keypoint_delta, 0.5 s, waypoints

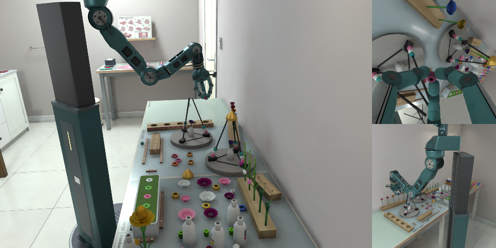R 89 395 1394, 20 79 -58, -6 -58 -81, 12, tips 0 -16 153, 9 5 153, -14 8 153. Base. Camera 620, -1 36 93, 100 3 0

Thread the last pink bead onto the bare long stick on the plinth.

R492454478462502496442522521t500502499i495497497m505497498 B500500500
